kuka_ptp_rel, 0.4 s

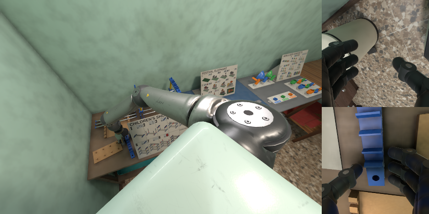R joints 72 0 -126 54 -56 3 76, 533 -67 800, -3 -9 -100, 25 96 -9, 37, tips 0 -28 145, 23 27 147, 0 26 146, -23 26 146. L joints -8 12 -123 25 -12 -21 -108, -193 316 524, -32 25 -91, 50 -77 -39, 50, tips 0 34 145, 23 -33 147, 0 -33 147, -23 -33 147. Torso joints 896. Base. Head -41 52. Camera 110 -49 1616, 46 -41 -78, -66 -75 0

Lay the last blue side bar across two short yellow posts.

R: GRIP(21.6)
R: SET_thumb({thumb_x 0.0, thumb_y 6.6, thumb_z 0.0})
R: SET_index({index_x 0.0, index_y -7.1, index_z 0.0})
R: SET_middle({middle_x 0.0, middle_y -7.3, middle_z 0.0})
R: SET_ring({ring_x 0.0, ring_y -6.3, ring_z 0.0})
L: GRIP(50.0)
